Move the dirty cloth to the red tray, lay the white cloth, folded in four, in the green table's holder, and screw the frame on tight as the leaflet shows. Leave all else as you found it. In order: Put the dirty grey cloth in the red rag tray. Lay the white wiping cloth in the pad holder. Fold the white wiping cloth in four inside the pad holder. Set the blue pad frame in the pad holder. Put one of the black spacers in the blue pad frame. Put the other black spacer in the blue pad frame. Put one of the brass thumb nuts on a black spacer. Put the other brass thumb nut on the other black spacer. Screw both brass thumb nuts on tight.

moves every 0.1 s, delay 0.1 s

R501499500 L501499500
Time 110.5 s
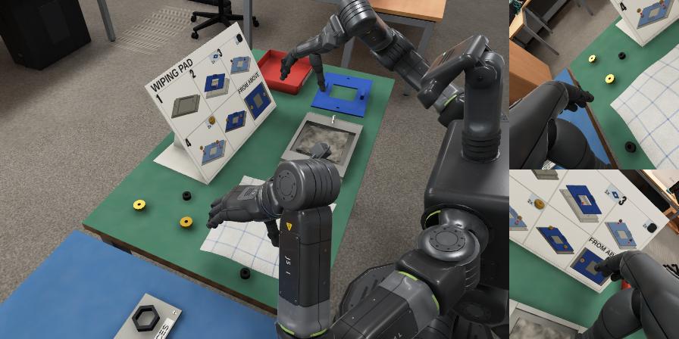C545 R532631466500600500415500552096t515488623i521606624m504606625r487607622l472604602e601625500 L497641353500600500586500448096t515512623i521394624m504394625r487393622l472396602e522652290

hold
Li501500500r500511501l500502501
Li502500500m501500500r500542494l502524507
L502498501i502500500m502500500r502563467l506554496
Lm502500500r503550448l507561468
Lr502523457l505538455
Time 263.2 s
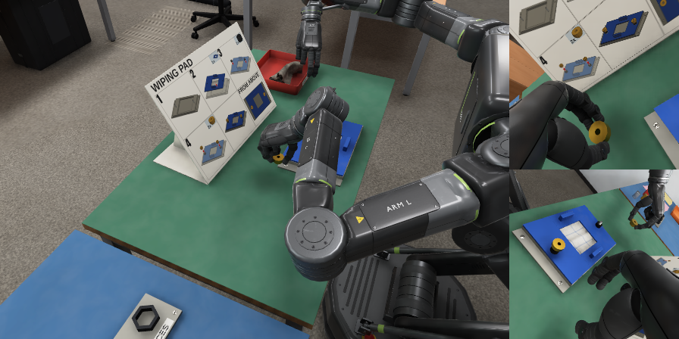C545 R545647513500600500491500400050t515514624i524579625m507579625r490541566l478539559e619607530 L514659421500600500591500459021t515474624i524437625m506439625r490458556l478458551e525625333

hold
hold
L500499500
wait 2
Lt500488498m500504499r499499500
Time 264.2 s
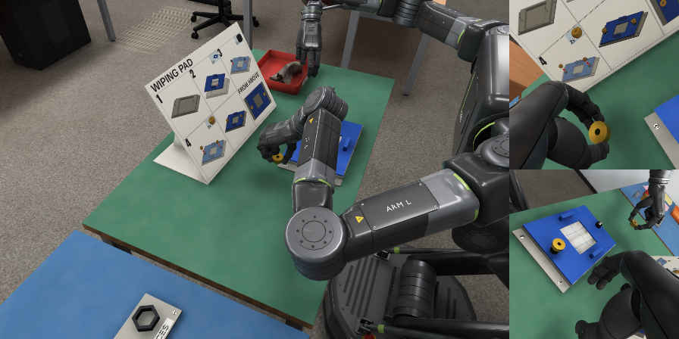C545 R545647513500600500491500400050t515514624i524579625m507579625r490541566l478539559e619607530 L514660421500600500591500459021t515474625i524437625m506439626r490457556l478458551e525625333

B478468502
B473461502
B473460502
B478467502
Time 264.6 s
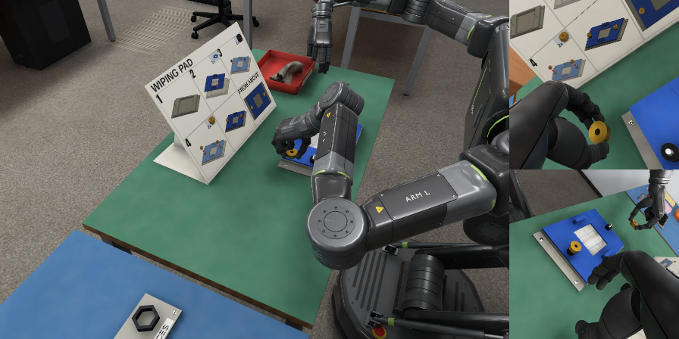C545 R557647520500600500492500400050t515514624i524579625m507579625r490541566l478539559e632606538 L527659428500600500591500459021t515474625i524437625m506439626r490457556l478458551e538624340

B486479502
L495502496
Lt501489497m499506498
hold
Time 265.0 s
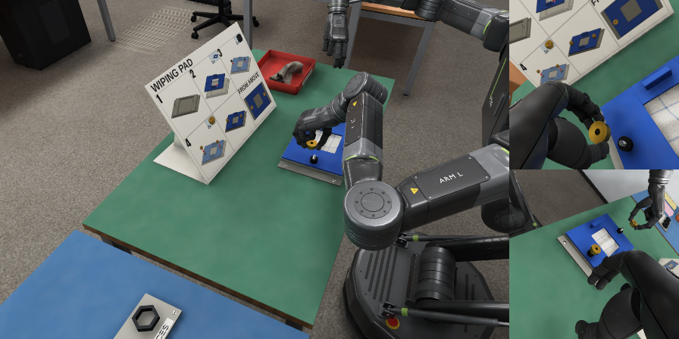C545 R568647526500600499492499400050t515514624i524579625m507579625r490541566l478539559e640607544 L537659434500600500592500460021t515474625i524437625m506439626r490457556l478458551e549625345

hold
hold
hold
hold
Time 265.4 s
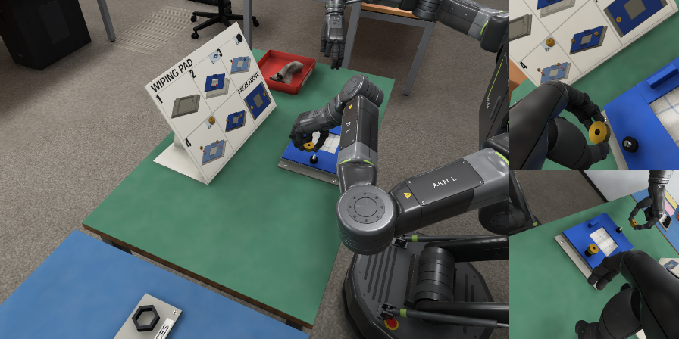C545 R566647525500600500492500400050t515514624i524579625m507579625r490541566l478539559e640607543 L536660433500600500592500460021t515474624i524437625m506439626r490457556l478458551e548625345

hold
hold
hold
R501498496500494500500t500501500 L503498500500493500500
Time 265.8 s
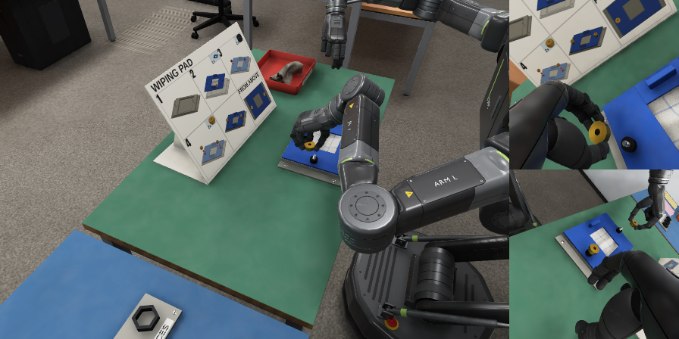C545 R566647525500600500492500400050t515514624i524579625m507579625r490541566l478539559e640607543 L536660433500600500592500460021t515474624i524437625m506439626r490457556l478458551e548625346

R501497492500486500500t501506500i500498500m499498500r500500499 L505498500500485500500
R499496488500478500500t500502500r499500500 L507499502500476500500
R498496484500472500500t500504500i500498500 L508499502500469500500e493494535
R499496481500467500500t501510499i500495500m500495500r500500498l501500498 L510498502500466500500e491481537
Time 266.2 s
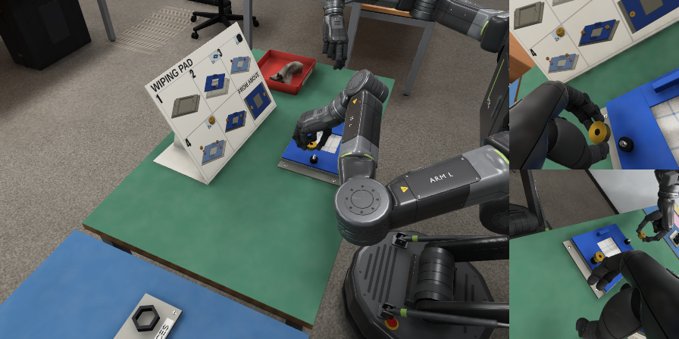C545 R566646523500600500511500401046t515517624i524577625m506578625r490541566l478539559e635606541 L538659434500600500598500479021t515474624i524437625m506439626r490457556l478458551e547626352

R499496479501464500500t500499500i500499500m500499500r500499500l500500501e471490483 L509497502500467500500e491471535
R499497478501465500500t500497500i500501500e473482483 L507498501500475500500e493470527
R499498478500465500500r500500501e475478482 L505498500499483500500e495473519
R499500477500465500500e476477481 L503498499499491500500e498484510
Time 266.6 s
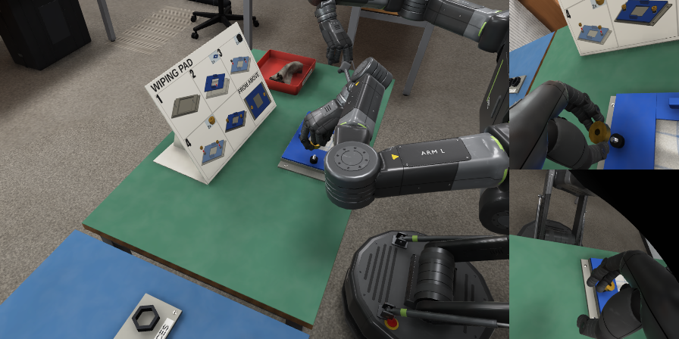C545 R565645514500600500559500419042t515519624i524576625m506576625r490540566l478539559e623602535 L541659435500600501597500524021t515474624i524437625m506439626r490457556l478458551e544616366

R499502475500464500500e477478479 L501498500500497500500
R498504474500464500500e478478477
R498505473500464500500e477476474
R498507473500464500500e480482475
